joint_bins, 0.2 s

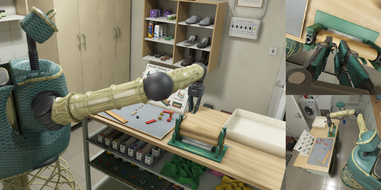R joints 123 43 53 86 -65 -80 1, 829 -324 227, -1 0 -100, 53 -85 0, 16. Torso joints 628. Base. Camera -106 -1324 908, 46 78 -41, 87 -49 4

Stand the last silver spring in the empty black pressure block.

125 132 126 112 127 125 111 26 127 128 128 128
